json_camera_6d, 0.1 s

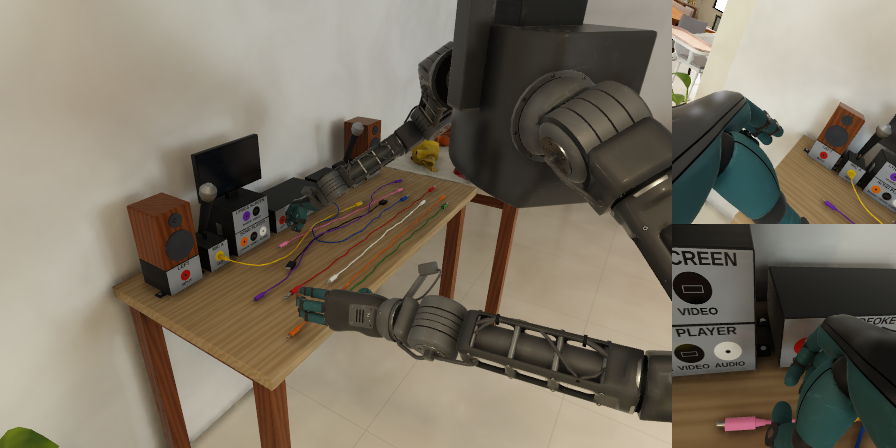R -148 17 1453, -40 89 21, -48 -40 78, 8, tips 17 30 107, 18 64 108, 6 43 74, -10 40 66. L 0 126 800, -22 0 98, 97 5 22, 96, tips 15 12 123, 21 -106 124, 4 -106 125, -13 -107 122. Base. Camera 726, -1 -89 -46
{"right": {"position": [-0.148, 0.017, 1.453], "rotation": [-0.780, -0.205, -0.591, -0.483, -0.402, 0.778], "gripper": 0.008, "thumb": [0.017, 0.030, 0.107], "index": [0.018, 0.064, 0.108], "middle": [0.006, 0.043, 0.074], "ring": [-0.010, 0.040, 0.066]}, "left": {"position": [0.000, 0.126, 0.800], "rotation": [0.047, -0.999, 0.007, 0.974, 0.047, 0.222], "gripper": 0.096, "thumb": [0.015, 0.012, 0.123], "index": [0.021, -0.106, 0.124], "middle": [0.004, -0.106, 0.125], "ring": [-0.013, -0.107, 0.122]}, "base": [0.000, 0.000, 0.000]}

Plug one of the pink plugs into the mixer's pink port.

{"right": {"position": [-0.149, 0.028, 1.456], "rotation": [-0.741, -0.181, -0.647, -0.556, -0.374, 0.742], "gripper": 0.008, "thumb": [0.017, 0.030, 0.106], "index": [0.018, 0.064, 0.108], "middle": [0.006, 0.043, 0.074], "ring": [-0.010, 0.040, 0.066]}, "left": {"position": [0.000, 0.126, 0.799], "rotation": [0.047, -0.999, 0.006, 0.974, 0.047, 0.222], "gripper": 0.096, "thumb": [0.015, 0.012, 0.123], "index": [0.021, -0.106, 0.124], "middle": [0.004, -0.106, 0.125], "ring": [-0.013, -0.107, 0.122]}, "base": [0.000, 0.000, 0.000]}
